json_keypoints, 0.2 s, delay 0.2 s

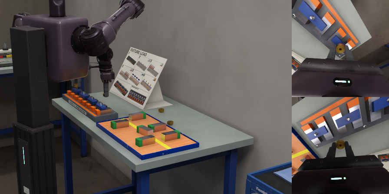R 366 47 85, 1 0 -100, 58 82 0, 28. L 391 332 77, 0 1 -100, -44 90 0, 27. Base. Camera -1169 -1711 744, 69 66 -28, 69 -72 0
{"right": {"points": [364.9, 46.8, 204.9, 351.8, 27.1, 84.8, 379.6, 66.5, 85.0]}, "left": {"points": [390.6, 331.6, 196.9, 380.4, 353.4, 77.0, 401.2, 311.2, 76.8]}, "base": [0.0, 0.0, 0.000]}

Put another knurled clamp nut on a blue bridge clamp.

{"right": {"points": [325.7, 110.9, 210.2, 323.0, 91.8, 90.2, 329.0, 130.1, 90.2]}, "left": {"points": [390.4, 333.2, 188.0, 381.6, 350.9, 68.1, 398.7, 316.2, 67.9]}}
